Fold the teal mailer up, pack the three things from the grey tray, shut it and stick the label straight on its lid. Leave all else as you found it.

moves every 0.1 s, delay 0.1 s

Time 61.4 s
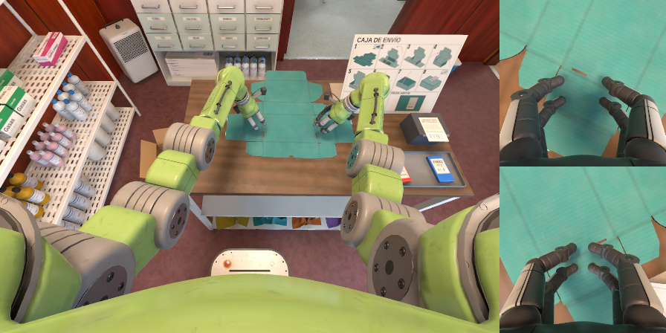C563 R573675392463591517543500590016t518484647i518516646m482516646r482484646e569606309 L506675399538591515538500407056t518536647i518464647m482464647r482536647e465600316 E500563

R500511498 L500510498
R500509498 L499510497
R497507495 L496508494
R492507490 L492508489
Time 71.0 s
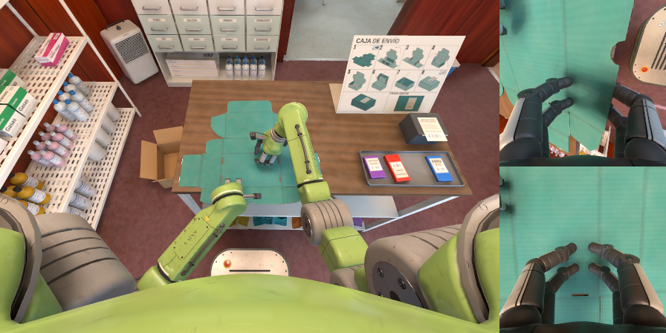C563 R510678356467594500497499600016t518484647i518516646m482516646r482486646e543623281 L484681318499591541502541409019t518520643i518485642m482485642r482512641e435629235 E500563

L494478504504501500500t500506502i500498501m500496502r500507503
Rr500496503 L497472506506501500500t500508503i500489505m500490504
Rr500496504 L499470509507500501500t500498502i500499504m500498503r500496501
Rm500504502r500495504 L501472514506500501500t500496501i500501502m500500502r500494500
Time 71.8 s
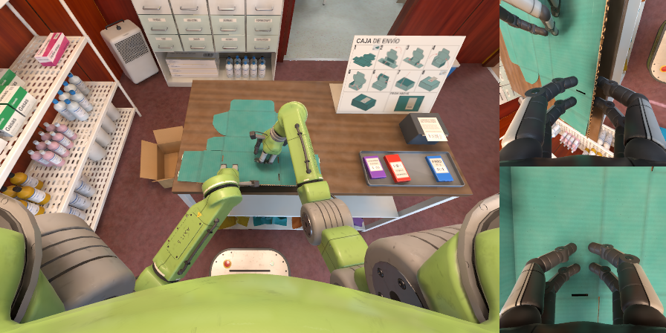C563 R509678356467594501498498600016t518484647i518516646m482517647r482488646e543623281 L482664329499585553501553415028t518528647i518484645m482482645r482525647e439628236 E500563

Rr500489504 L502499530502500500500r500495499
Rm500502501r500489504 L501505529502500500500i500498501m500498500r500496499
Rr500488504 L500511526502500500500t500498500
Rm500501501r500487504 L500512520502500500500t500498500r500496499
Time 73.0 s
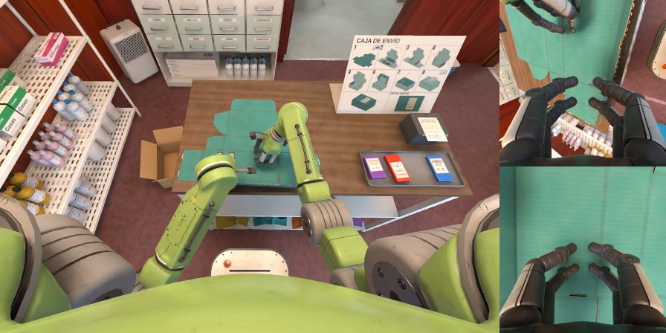C563 R509678356466594501497498600016t518484647i518516646m482516646r482486646e543623280 L479653332500587549501549413018t518521645i518487645m482485644r482515645e443625240 E500563

Rr500483505 Lt500500501i500497502m500498502r500501502
Lt500498501m500498502
R501500500500500500500 Lt500498501r500503502
Rr500483505 Lt500498500i500500501r500499500
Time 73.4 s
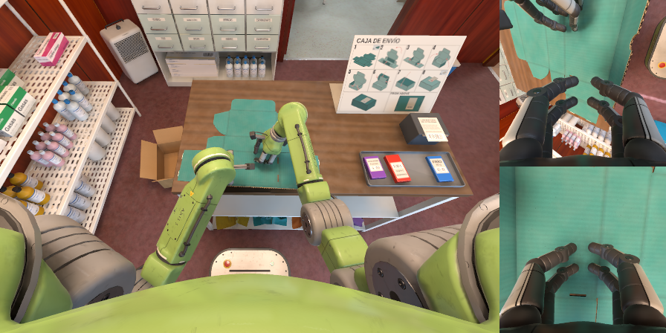C563 R509678356467594501497498600016t518484647i518516646m482516647r482484647e543623280 L479654332500588548501548412017t518518646i518485646m482484646r482516646e443625240 E500563

Rr500484504 Lt500487495i500520491m500520492r500479491
Rm500499499r500491502 Lt500475487i500536478m500536479r500464478
Rr500493502 Lt500471482i500539471m500540471r500461471
R501506496r500495502 L497499502498500500500t500508504i500485506m500489504r500512505
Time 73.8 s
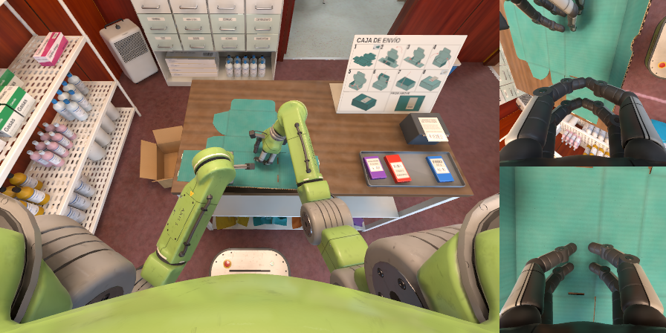C563 R509677356467594501497498600016t518484647i518516646m482517647r482477649e542623279 L479654332499588548501548412000t518508642i518499640m482495642r482504641e443625239 E500563

R502514492498500501500m500499499r500496501 L489499514492500500500t500509504m500488505r500513505
R503520489r500497501 L481498525485500500500m500488504
R504520491498501501500r500496502 L475497531482499499500
R504519494 L471497532482500498500m500498501
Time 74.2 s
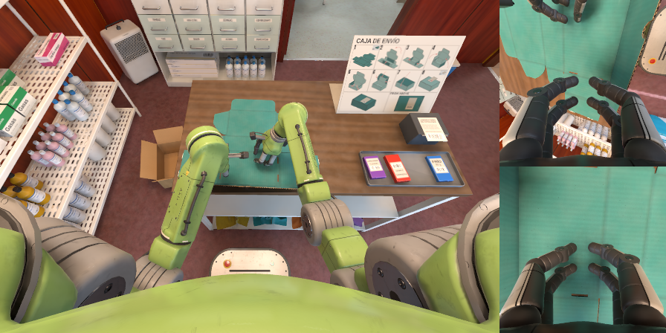C563 R509678356466594501497498600016t518484647i518516646m482517646r482483646e543623280 L472653341500595532501532405017t518517646i518484646m482483646r482516646e450622253 E500563

Rr500493504 L466498529484501495500
Rm500498501 L460498523487501492500
L454498516491501487500t500499500m500501500r500500501
Rr500494505 L449497512493501484500i500501500r500499500
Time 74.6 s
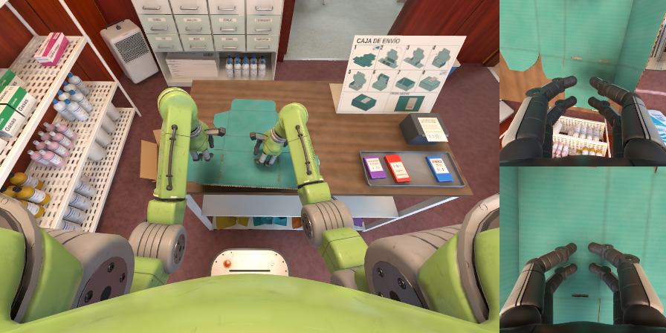C563 R509678355466594501497498600016t518484647i518516646m482517646r482483646e543623279 L456652349512598513502513401018t518517646i518483647m482483647r482517647e449615268 E500563

Rm500498501 L446497509494502483500r500499500
L445497508494502483500
Rr500494505 L445498509494501483500
Rm500497501 L452498508494501485500
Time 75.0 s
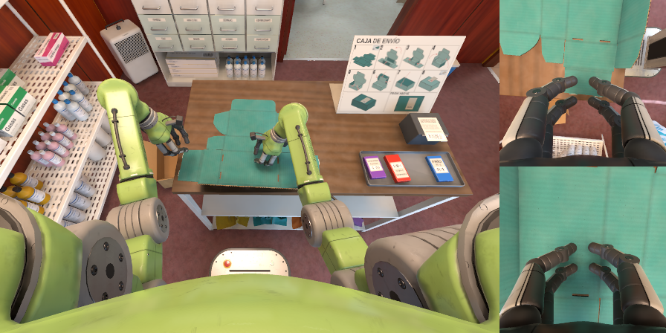C563 R509678356466594501497498600016t518484647i518516646m482517647r482483646e543623280 L434651352537593504502504400016t518516646i518484647m482483647r482516647e438607280 E500563

L472499505496501491500
hold
Rm500497500r500495504
hold
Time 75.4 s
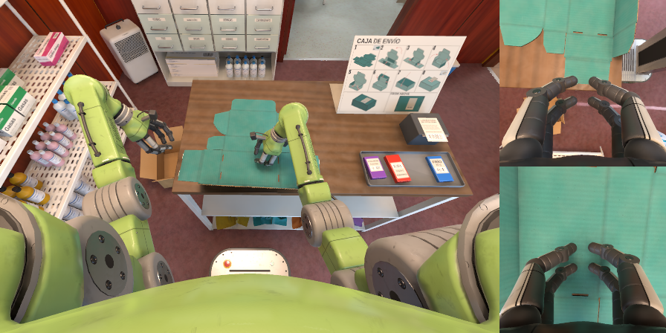C563 R510678355466594501497498600016t518484647i518516646m482516647r482483647e544623280 L427650353545589501501500400016t518516646i518484647m482483647r482516647e433604284 E500563

hold
Rr500495504
L502501502
L503501503
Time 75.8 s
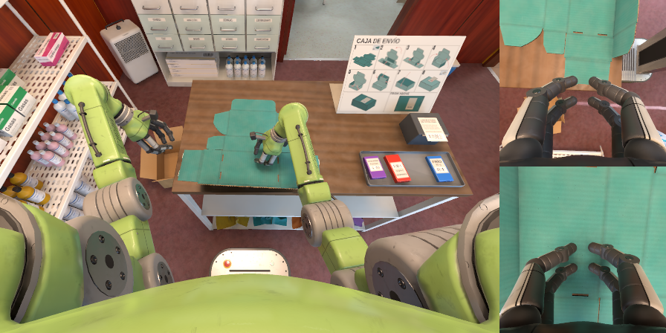C563 R510678355466594501497498600016t518484647i518516646m482517647r482483647e543623280 L427650353544590501501500400016t518516646i518484647m482483647r482516647e433604284 E500563

Rr500496504
hold
hold
R503506493t500495500i500505500m500502500r500490504
R500493489t500493500i500507500m500505499r500487503
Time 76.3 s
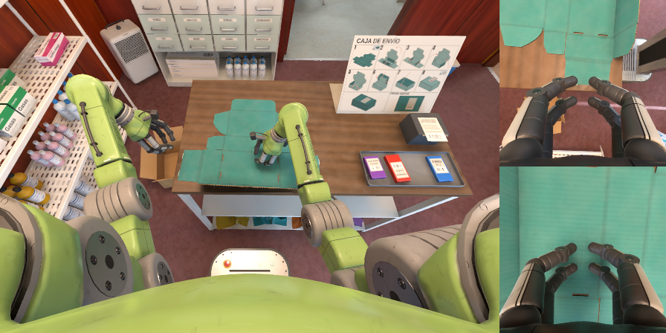C563 R510678355466594500498499600016t518484647i518516646m482517647r482484647e543623279 L427650353544590501501500400016t518516646i518484647m482483647r482516647e433604285 E500563

R490483477501501497500m500506499r500483503
R481475464505503492500m500505500r500490500
R475475453506504489500r500502498
R473476451506504488500r500506497
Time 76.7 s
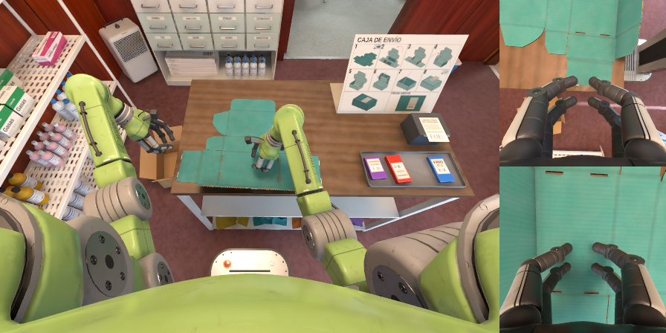C563 R504671343474596504500496600029t518477647i518523646m482522646r482471649e542622264 L427650352544590500501500400016t518516646i518484647m482483647r482516647e432603282 E500563

R473478452505504488500
R474480454505504488500t500502500i500498500m500498500r500505499
R474482456505504488500t500505498i500493498m500492498r500509497e500494484
R476487460505504489500t500502500i500498500m500498500r500502500
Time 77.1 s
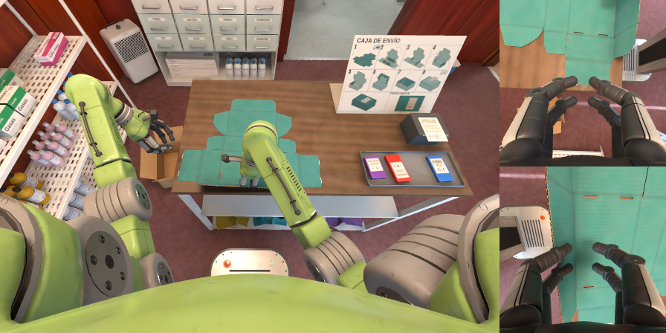C563 R494662325491599513504487599027t518478647i518522646m482522647r482478647e543620255 L427650353544590500501500400016t518516646i518484647m482484647r482516647e433604284 E500563

R484505478503503493500t500504500i500496500m500496500r500504500
R493524498501501497500t500503501m500497501
R499530510t500504500i500496500m500496500r500504500
R501524511t500504500i500496500m500495500r500504500
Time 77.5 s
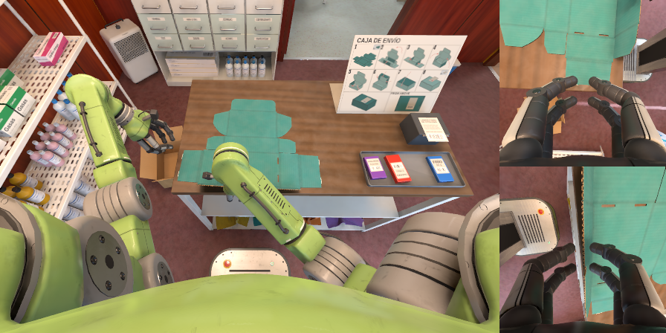C563 R488666319501598517506483598018t518483646i518517646m482517647r482483646e541621255 L427650353544590500501500400016t518516646i518484647m482484647r482516647e433604283 E500563

R501514506t500505500m500495500r500504500
R501505501t500504500i500496500m500495500r500504500
Rt500504500i500496500m500495500r500504500
Rt500505500m500495500r500504500
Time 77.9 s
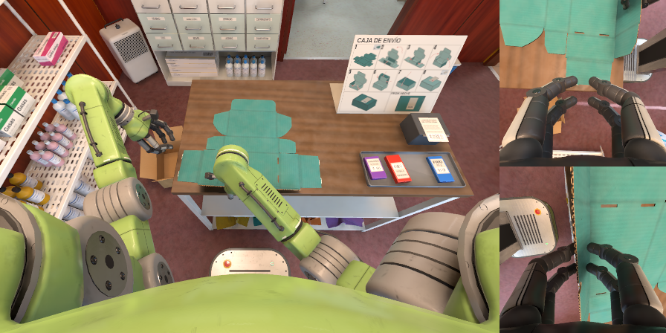C563 R488672321500599517506483598008t518488646i518513646m482511647r482487646e541623255 L427650352544590500501500400016t518516646i518484647m482484647r482516647e433604283 E500563

Ri500496500m500495500r500504500
Rt500505500i500496500m500499499r500504500
Rt500499499i500496500m500500499r500504500
Rt500499499i500496500r500505500
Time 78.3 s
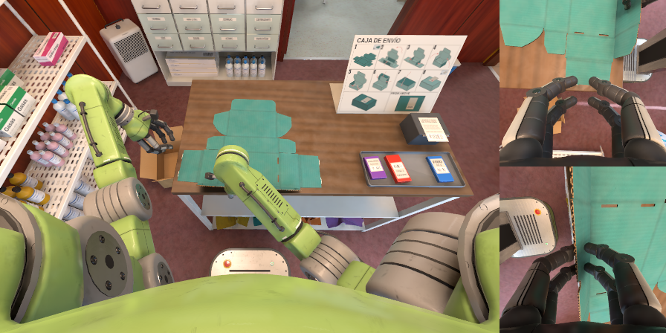C563 R488671321500598517505483598001t518492647i518509646m482509647r482491647e541623256 L427650353544590500501500400016t518516646i518484647m482484647r482516647e433604283 E500563

Rt500507497i500494497m500491497r500507497
Rt500516494i500482491m500479491r500518490 L501499499
Rt500522489i500472483m500470483r500529482
Rt500522487i500470481m500469480r500530480
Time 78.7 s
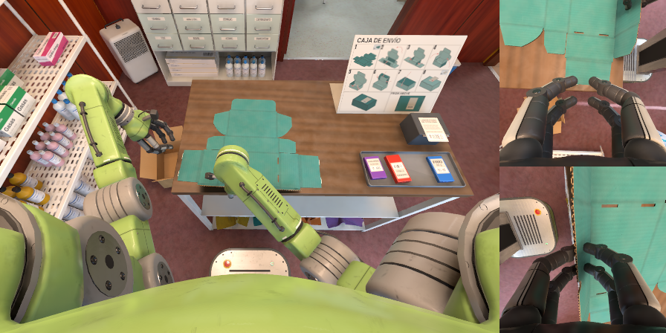C563 R488671321500598517506483598000t518493646i518508646m482507646r482493646e541623255 L427650353544590500501500400016t518516646i518484647m482484647r482516647e433604283 E500563

Rm500470481r500529481
Ri500471482
R502500499
R502500498
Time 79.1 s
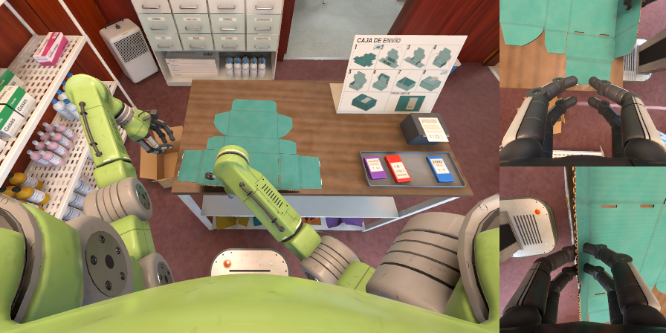C563 R488671321500598517505483598000t518494646i518507645m482507646r482494646e541623255 L427650353544590500501500400016t518516646i518484647m482484647r482516647e433604283 E500563

R502500498
hold
hold
R508499499500492500500
R515499499500484500500
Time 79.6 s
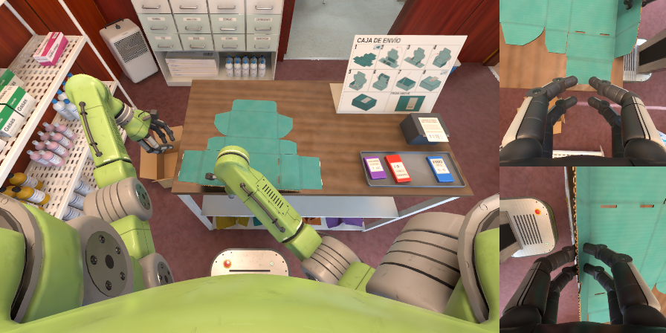C563 R489671321500598518505483598000t518494646i518507645m482507646r482493646e542623255 L427650353544590500501500400016t518516646i518484647m482484647r482516647e433604283 E500563

R519499499500480500500i500472483
R519499500500479500500
R518499502500479500500
R517499503499480500500
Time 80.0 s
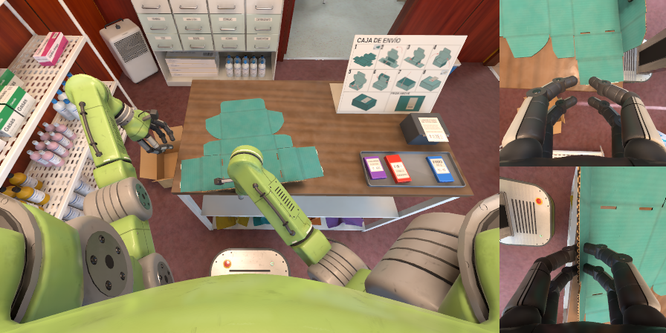C563 R496671321495598517477482596000t519494646i518507646m482506645r482493646e546624250 L427650353544590500501500400016t518516646i518484647m482484647r482516647e432604283 E500563

R517499504500480499500i500471482
R517499505500479499500
R518500507500479500500
R518500508500479500500
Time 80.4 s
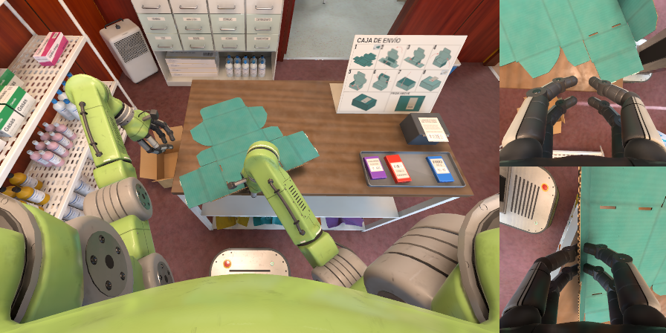C563 R502671323491599515450483585000t519495646i518507646m482506645r482493646e547625249 L427650353544590500501500400016t518516646i518484647m482484647r482516647e433604283 E500563

R517500509500479500500
R516499510500479500500
R516500511500480500500
R515500512500480499500e496505512 Le500499501
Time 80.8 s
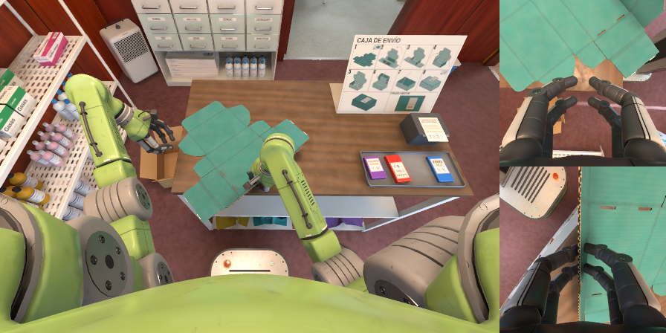C563 R509671327486598511428482567000t519495646i518507646m482506645r482493646e547626251 L427650353544590500501500400016t518516646i518484647m482484647r482516647e432604283 E500563

R515499513500479499500
R514499515500479500500t500521488i500472483r500529482
R514499516500479500500
R513500517500480500500i500471482
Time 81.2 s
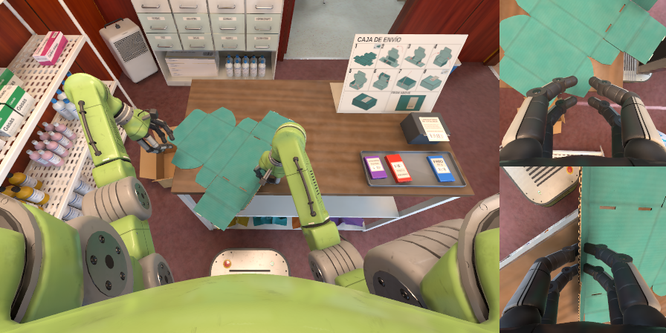C563 R515670333484598507412483543000t519495645i518508646m482506645r482493646e545626257 L427650353544590500501500400016t518516646i518484647m482484647r482516647e433603283 E500563

R511499517500480500500
R510499518500479500500
R509499519501479500500
R508499520501480499500
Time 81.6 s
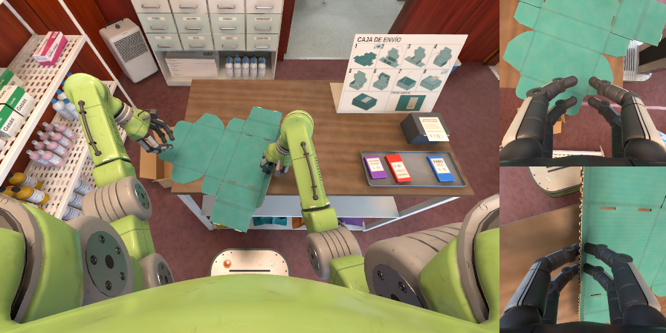C563 R519670340482598502403482516000t519495645i518508646m482506645r482493646e544626266 L427650353544590500501500400016t518516646i518484647m482484647r482516647e432603283 E500563

R506500520500480499500
R505499520500479500500
R504499520500479500500
R503499520501479500500
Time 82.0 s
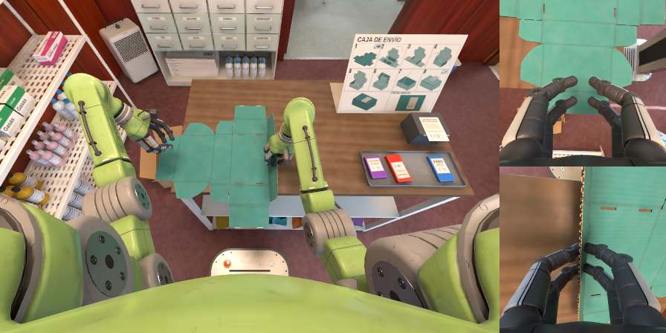C563 R522670349483598497402482487000t519495645i518508646m482506645r482493646e543624277 L427650352544590500501500400016t518516646i518484647m482484647r482516647e433603283 E500563

R502499521501480500500
R500500521500480500500
R499499521500480500500
R498499520501479500500
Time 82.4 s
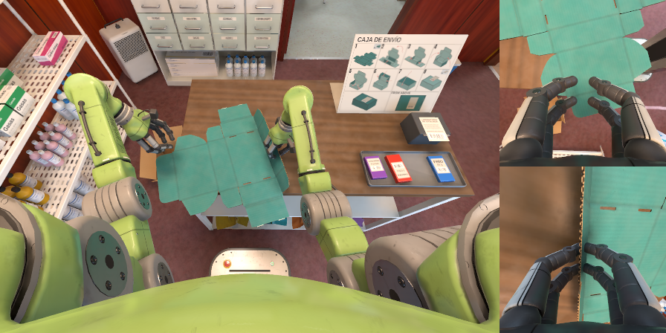C563 R522670358484598492410482460000t519495645i518508646m482506645r482493646e542621289 L427650352544590500501500400016t518516646i518484647m482484647r482516647e433603283 E500563

R497499518501479500500
R495499516501479499500i500471483r500528483
R494499515501480499500
R493499515501480500500
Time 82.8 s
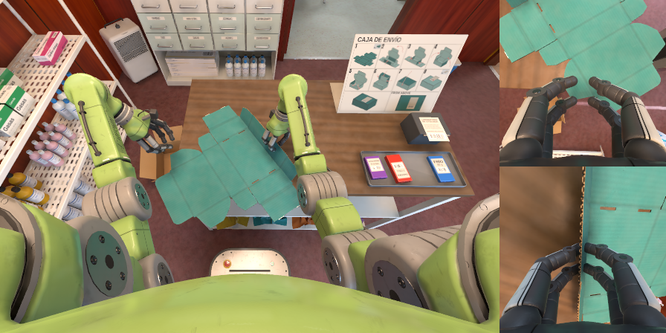C563 R520670365487598488426483435000t519495645i518508646m482506645r482493646e540617298 L427650352544590500501500400016t518516646i518484647m482484647r482516647e433603282 E500563

R492499515500479500500i500470482r500529482
R491499514501479500500
R490499513501479500500i500469481
R489499512501480500500i500470482r500529483
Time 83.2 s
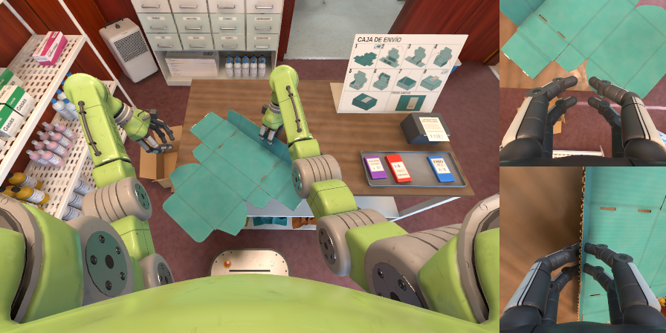C563 R517670372491598485447482417000t519495645i518508646m482506645r482493646e536613306 L427650352544590500501500400016t518516646i518484647m482484647r482516647e433603282 E500563

R488499511501480500500
R488499510501480500500
R487500510501479500500
R486500510501479500500
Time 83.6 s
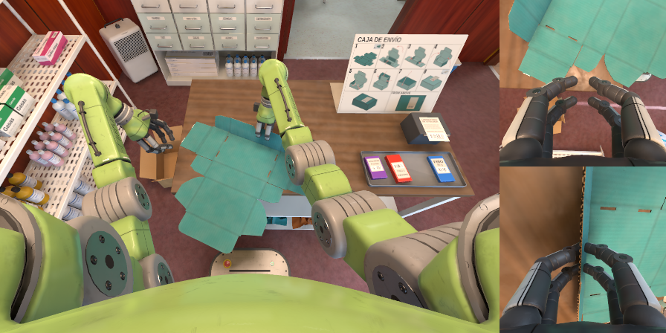C563 R512670377496598483473482405000t519495645i518508646m482506645r482493646e532607313 L427650352544590500501500400016t518516646i518484647m482484647r482516647e433603282 E500563

R484501508501479500500
R485501506501481500500
R491501503501488500500
R497501500501495500500
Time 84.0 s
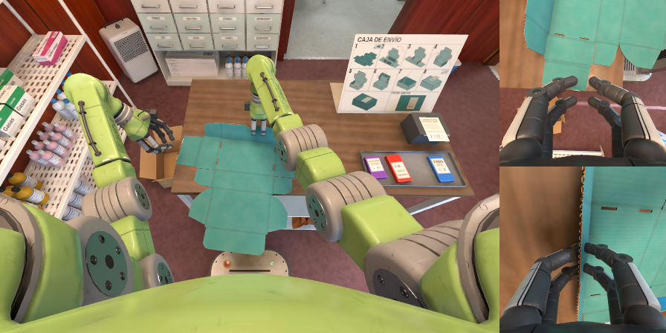C563 R506670380501598482500482402000t519495645i518508646m482506645r482493646e527601318 L427650352544590500501500400016t518516646i518484647m482484647r482516647e433603282 E500563

hold
hold
R501499498500500500500
hold
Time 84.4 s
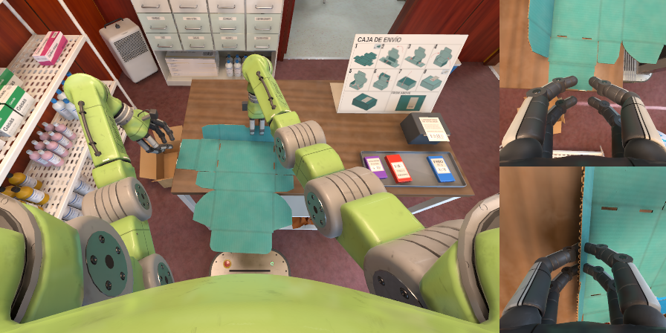C563 R505670381501598483502483402000t519495645i518508646m482506645r482493646e527601318 L427650352544590500501500400016t518516646i518484647m482484647r482516647e433603283 E500563

hold
hold
R501499498
hold
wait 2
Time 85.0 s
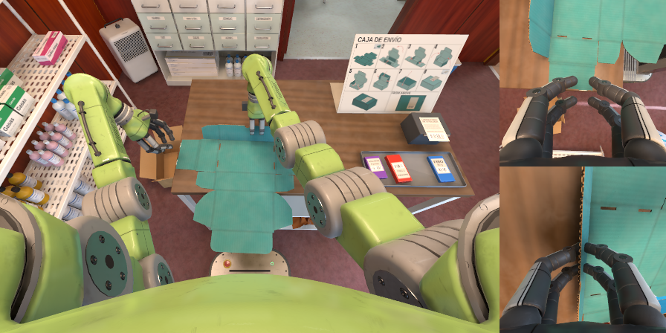C563 R505670381501598482502482402000t519494646i518509646m482507646r482492646e527601318 L427650352544590500501500400016t518516646i518484647m482484647r482516647e433603282 E500563

Rt500515492i500478488m500479489r500521489
Rt500504498i500493497m500494497r500507497
Rt500499500i500501500m500501500r500499500
Rt500499500i500501500m500501500r500499500
Rt500499500i500501500m500501500r500499500
Rt500498500i500502500m500502500r500499500
Rt500493500i500506500m500506500r500494500
Rt500490500i500509500m500509500r500491499
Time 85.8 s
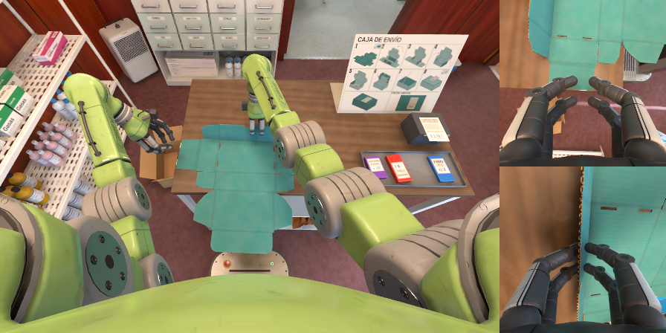C563 R505670380501598482502482402004t519491646i518511646m482509646r482490647e527601317 L427650352544590500501500400016t518516646i518484647m482484647r482516647e433603282 E500563

Ri500506500r500493500
hold
R501494499t500497500i500502500m500504500r500497500
R501474503t500492500i500508500m500509500r500492500
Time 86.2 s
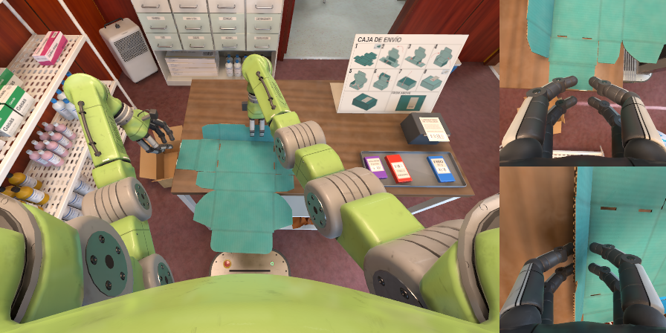C563 R505670380501598482502482402020t519482646i518518646m482517646r482482646e527601317 L427650352544590500501500400016t518516646i518484647m482484647r482516647e433603282 E500563

R501458504501503500500t500487500i500513500m500514500r500487500
R501460499502515499500t500485500i500516500m500516500r500484500
R500475489502528498500
R499486483502537497500i500506500m500506500
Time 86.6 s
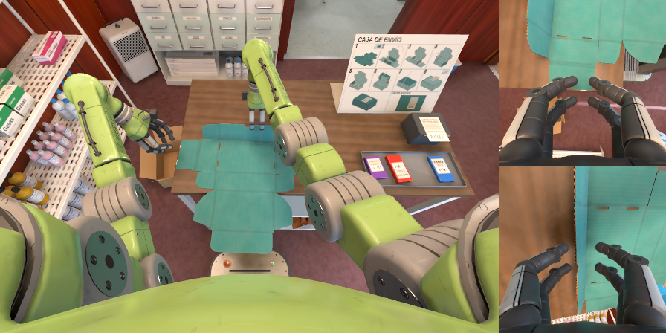C563 R505657381500599485489485402049t519467646i518532646m482532646r482468647e528599315 L427650352544590500501500400016t518516646i518484647m482484647r482516647e433603282 E500563

R498492481503540497500
R498494480503541496500
R498495479502542496500
R498495479502542497500
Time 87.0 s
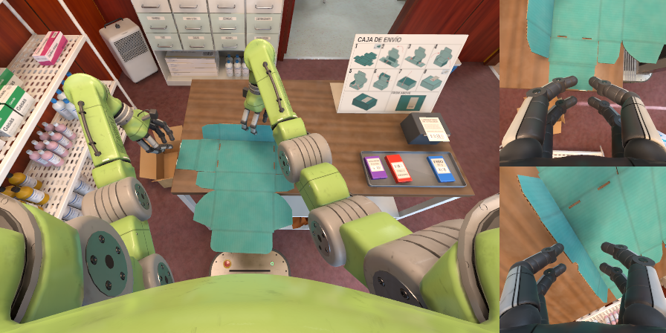C563 R504653374497600491437491423055t519464646i518536646m482535646r482464646e529603306 L427650352544590500501500400016t518516646i518484647m482484647r482516647e433603282 E500563

R498496479503542497500
R498496480503542497500
R499496479502541497500
R499496478502541497500e502503479
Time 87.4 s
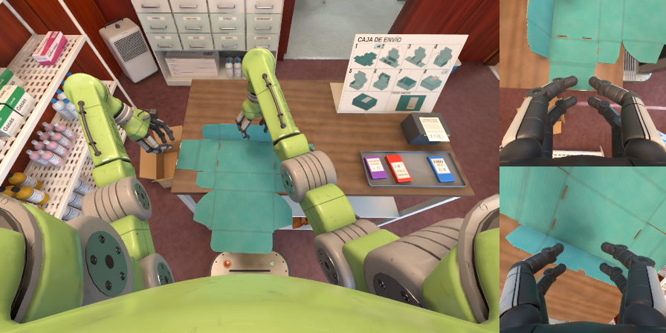C563 R503652366498600497404497471055t519464646i518536646m482535646r482464646e530604296 L427650352544590500501500400016t518516646i518484647m482484647r482516647e433603283 E500563

R499497476502541498500
R500498473502541500500
R501499469501542501500
R502500467501542501500
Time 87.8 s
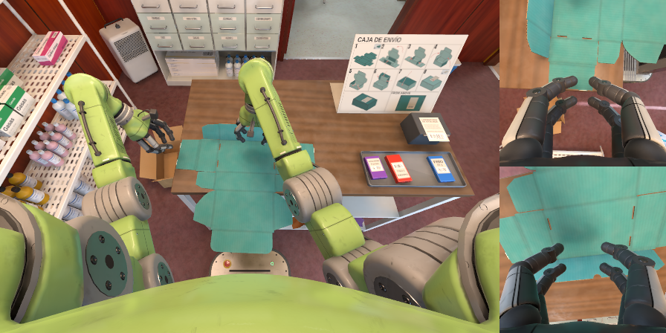C563 R502651357499600502404498529055t519464646i518536646m482535646r482464646e533605284 L427650352544590500501500400016t518516646i518484647m482484647r482516647e433603283 E500563

R503500467501541502500
R503500467501541502500e510507470
R503501467501542502500
R502502467501542502500
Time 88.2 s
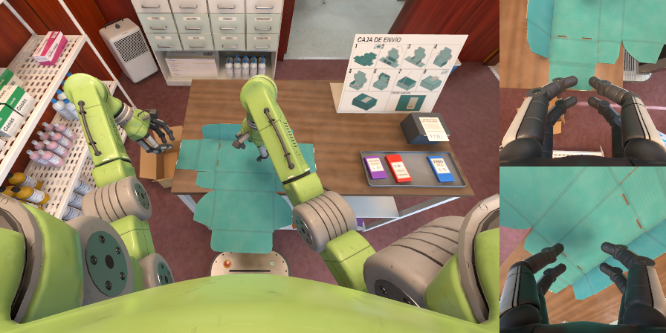C563 R503650344498600505437495578055t519464646i518536646m482535646r482464646e537606271 L427649352544590500501500400016t518516646i518484647m482484647r482516647e433602283 E500563

R503501467501541502500
R503501466501541502500
R503501469501538501500
R501501481500524501500
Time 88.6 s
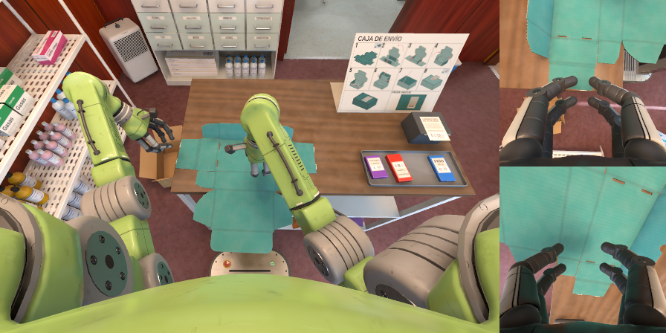C563 R504650330499600509491491599055t519464646i518536646m482535646r482464646e542607259 L427649353544590500501500400016t518516646i518484647m482484647r482516647e433602283 E500563

R501500493
hold
hold
R500500499
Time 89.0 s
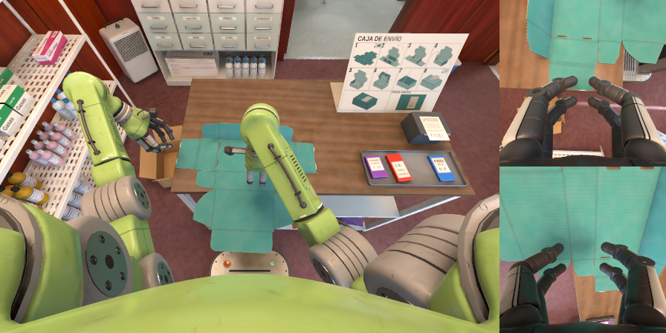C563 R504651327500600508505492600055t519464646i518536646m482535646r482464646e542608258 L427649353544590500501500400016t518516646i518484647m482484647r482516647e433602283 E500563

hold
R500503485502500500500 L507509503500501500500
R498508464505500500500 L517524511500502499500
R498512448508500499500 L525536517500503498500
